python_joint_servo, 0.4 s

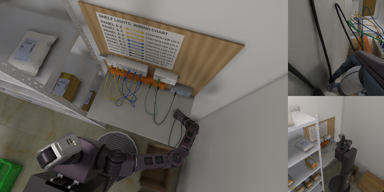R joints 35 66 -53 53 -32 60 24, 500 -425 867, 70 7 -71, -3 100 7, 1, tips 11 29 105, 13 49 107, 5 37 57, -8 35 50, -18 34 46. Torso joints 705. Base. Camera 169 -266 1977, 31 10 -94, 33 -95 1
arm.servo_j([0.615, 1.145, -0.923, 0.933, -0.561, 1.045, 0.416])
arm.gripper.move(0.001)
arm.move_thumb(0.011, 0.029, 0.105)
arm.move_index(0.013, 0.049, 0.107)
arm.move_middle(0.005, 0.037, 0.057)
arm.move_ring(-0.008, 0.035, 0.050)
arm.move_little(-0.018, 0.034, 0.046)
torso.move(0.705)
base.move(0.000, 0.000, 0.000)

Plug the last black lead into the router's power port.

arm.servo_j([0.762, 1.188, -0.982, 1.035, -0.699, 1.017, 0.612])
arm.gripper.move(0.000)
arm.move_thumb(0.012, 0.037, 0.104)
arm.move_index(0.014, 0.040, 0.104)
arm.move_little(-0.017, 0.034, 0.046)
